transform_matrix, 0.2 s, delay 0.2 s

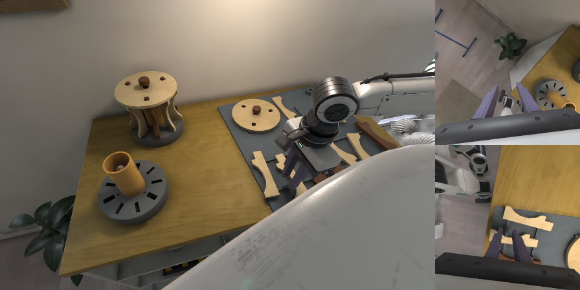R 262 -352 61, 0 0 -100, 97 -24 0, 26. L 500 299 249, 0 0 -100, 50 -87 0, 50. Base. Head -32 50. Camera 135 -41 528, 54 -34 -77, -53 -85 0
right matrix: 0.238 0.971 -0.001 0.262 0.971 -0.238 0.001 -0.352 0.001 -0.001 -1.000 0.061; gripper: 0.026
left matrix: 0.866 0.500 -0.003 0.500 0.500 -0.866 0.000 0.299 -0.003 -0.001 -1.000 0.249; gripper: 0.050
base: 0.000 0.000 0.000
head: -0.562 0.874

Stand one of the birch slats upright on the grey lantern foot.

right matrix: 0.239 0.971 -0.001 0.263 0.971 -0.239 0.002 -0.347 0.002 -0.001 -1.000 0.028
